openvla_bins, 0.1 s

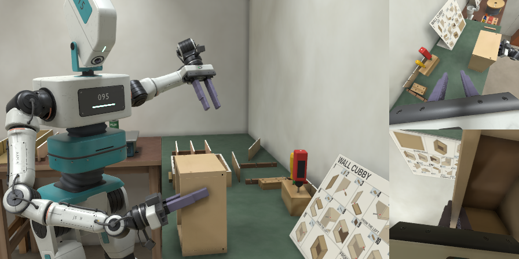R 24 174 1092, 93 -37 5, -13 -19 97, 15. L 63 -87 1422, 36 89 -30, -80 13 -58, 40. Base. Camera 577, -2 -98 -20

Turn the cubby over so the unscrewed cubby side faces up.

128 128 128 128 127 129 71 136 135 135 128 121 127 35 128 128 128
